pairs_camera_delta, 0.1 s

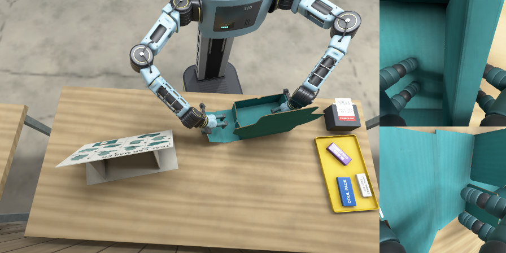R 138 -3 1108, 60 15 79, 78 -33 -53, 41, tips 19 -29 113, 19 28 113, -19 28 113, -19 -29 113. L 462 -52 1148, 1 32 95, 98 -19 6, 62, tips 19 39 122, 19 -39 122, -19 -39 122, -19 39 122. Base. Camera 1857, 0 -32 -95

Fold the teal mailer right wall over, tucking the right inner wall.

R: position x=+27 y=-16 z=-34 rotation rx=+1.1 ry=+4.3 rz=-1.5 grip=-1 thumb thumb_x=+0 thumb_y=+0 thumb_z=+0 index index_x=+0 index_y=+0 index_z=+0 middle middle_x=+0 middle_y=+0 middle_z=+0 ring ring_x=+0 ring_y=+0 ring_z=-1 | L: position x=+0 y=+2 z=+7 rotation rx=+0.4 ry=+1.2 rz=-0.5 grip=+6 thumb thumb_x=+0 thumb_y=-1 thumb_z=+0 index index_x=+0 index_y=-6 index_z=+2 middle middle_x=+0 middle_y=-4 middle_z=+1 ring ring_x=+0 ring_y=+0 ring_z=+0 | base forward=+0 left=+0 turn_left=+0.0
